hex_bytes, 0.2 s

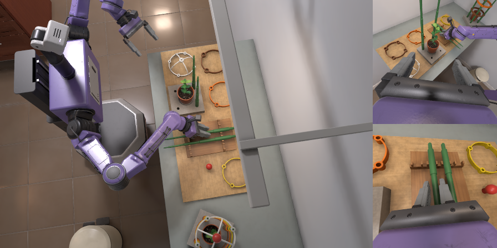R 68 1433 408, 74 66 -6, 16 -27 -95, 25. L -191 1168 719, 61 59 -54, -66 0 -75, 94. Base. Camera 1477, -2 95 30, 100 2 0

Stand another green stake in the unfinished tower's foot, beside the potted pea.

7FE7FD8057ED7F6812FF8800800800800800800000800800800
